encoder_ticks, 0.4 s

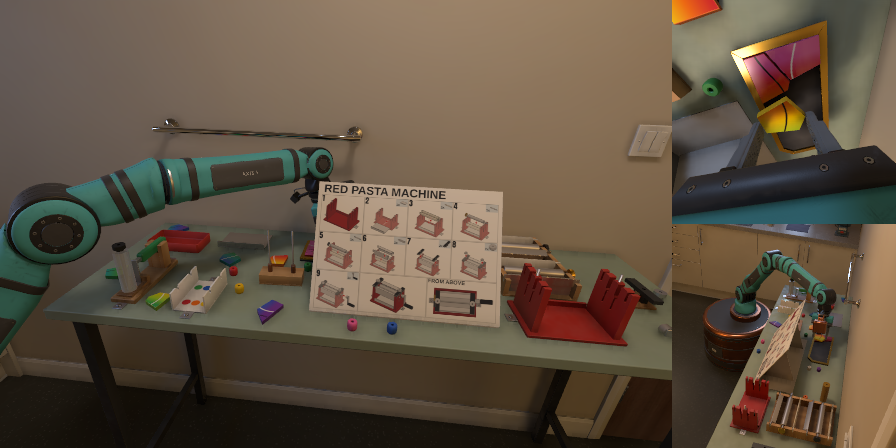R joints 68 36 55 -10 77 50, 393 -926 906, -8 -24 -97, 90 -44 4, 59. Base. Camera -455 -662 1343, 87 -28 -41, -29 -96 3
2823,2456,2678,1940,2925,2613,59,0,0,2048

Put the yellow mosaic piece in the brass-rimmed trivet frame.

2822,2484,2657,1921,2945,2652,56,0,0,2048
